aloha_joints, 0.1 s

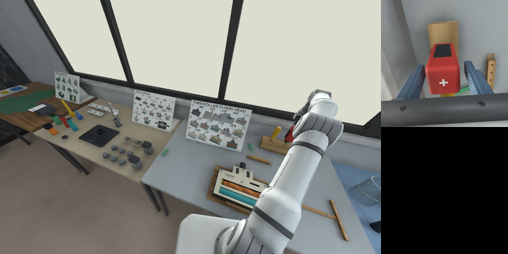R joints 35 56 45 0 79 72, 655 -409 201, 0 0 -100, -96 28 1, 59. Torso joints 496. Base. Camera 7 160 735, 74 9 -66, 12 -99 0
[0.603, 0.979, 0.784, 0.001, 1.385, 1.256, 0.53, 0.496, 0.000, 0.000, 0.000]

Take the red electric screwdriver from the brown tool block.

[0.602, 0.992, 0.837, 0.002, 1.316, 1.256, 0.53, 0.496, 0.000, 0.000, 0.000]
